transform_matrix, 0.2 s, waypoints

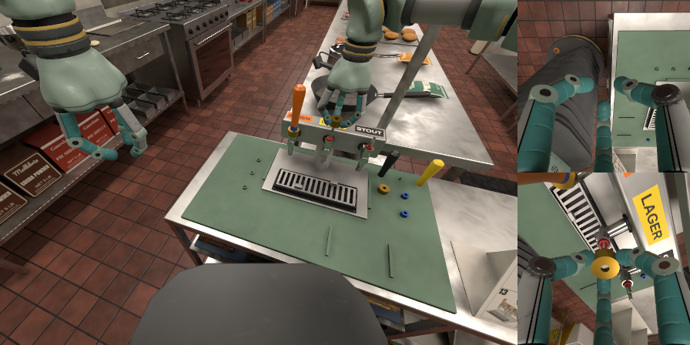R 570 -199 1070, 0 0 -100, 21 -98 0, 27, tips 0 -20 146, 20 12 146, -19 11 146. L 375 230 1146, 0 0 -100, 98 17 0, 28, tips 0 22 147, 19 -11 146, -19 -11 146. Base. Head 0 48. Camera 105 1 1382, 67 0 -75, 0 -100 0
right matrix: 0.978 0.209 0.002 0.570 0.209 -0.978 0.002 -0.199 0.002 -0.001 -1.000 1.070; gripper: 0.027; thumb: 0.000 -0.020 0.146; index: 0.020 0.012 0.146; middle: -0.019 0.011 0.146
left matrix: -0.174 0.985 -0.003 0.375 0.985 0.174 0.003 0.230 0.004 -0.003 -1.000 1.146; gripper: 0.028; thumb: 0.000 0.022 0.147; index: 0.019 -0.011 0.146; middle: -0.019 -0.011 0.146
base: 0.000 0.000 0.000
head: 0.001 0.836

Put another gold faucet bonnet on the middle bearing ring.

right matrix: 0.978 0.209 0.001 0.569 0.209 -0.978 0.001 -0.199 0.002 -0.001 -1.000 1.064; gripper: 0.012; thumb: 0.000 -0.012 0.142; index: 0.008 0.007 0.141; middle: -0.005 0.005 0.140
left matrix: -0.174 0.985 -0.004 0.375 0.985 0.174 0.004 0.230 0.004 -0.003 -1.000 1.146; gripper: 0.027; index: 0.018 -0.010 0.146
